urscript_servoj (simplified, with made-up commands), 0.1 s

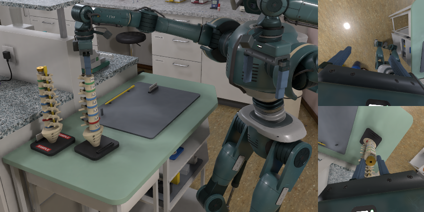R joints 107 32 -92 50 -83 104 -144, 595 -300 1151, 1 0 -100, 30 95 0, 34. L joints -2 124 32 107 -47 103 -147, 323 334 1261, 0 0 -100, 0 -100 0, 110. Torso joints 429. Base. Camera 954 999 1639, -40 -80 -44, -89 46 -2
right: servoj([1.8632, 0.5553, -1.6045, 0.8747, -1.4562, 1.8144, -2.5055])
right: rq_move(177)
left: servoj([-0.0290, 2.1692, 0.5605, 1.8694, -0.8251, 1.8032, -2.5664])
left: rq_move(0)
set_torso([0.429])
set_base([0.000, 0.000, 0.0000])

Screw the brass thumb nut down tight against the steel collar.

right: servoj([1.8634, 0.5560, -1.6043, 0.8754, -1.4559, 1.8144, -2.5032])
right: rq_move(203)
set_base([0.000, 0.000, -0.0002])
